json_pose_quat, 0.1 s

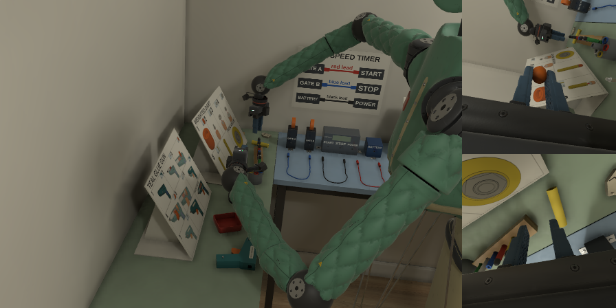R 634 -761 916, -1 6 -100, -36 -93 -6, 31. L 631 -269 1050, 0 -100 0, 0 0 -100, 19. Base. Camera 444 1356 1888, 13 -88 -46, -98 -17 5
{"right": {"position": [0.634, -0.761, 0.916], "rotation": [0.031, -0.983, 0.181, 0.008], "gripper": 0.031}, "left": {"position": [0.631, -0.269, 1.050], "rotation": [0.000, 0.000, 0.707, -0.707], "gripper": 0.019}, "base": [0.000, 0.000, 0.000]}

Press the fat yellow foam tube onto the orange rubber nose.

{"right": {"position": [0.635, -0.788, 0.880], "rotation": [0.005, -0.993, 0.121, -0.001]}, "left": {"position": [0.631, -0.268, 1.050], "gripper": 0.010}}
